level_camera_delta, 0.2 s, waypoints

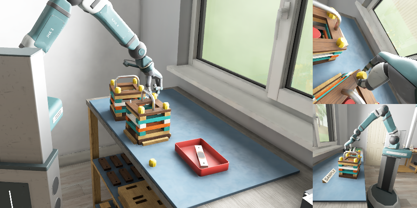R 5 537 1409, 3 98 -18, 71 11 70, 12, tips 15 27 124, 16 64 125, 6 44 73. Base. Camera 714, 1 38 92, 100 -3 0

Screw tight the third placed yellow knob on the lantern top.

R502499499523551516488t502517495i502486495m500500498 B500500500
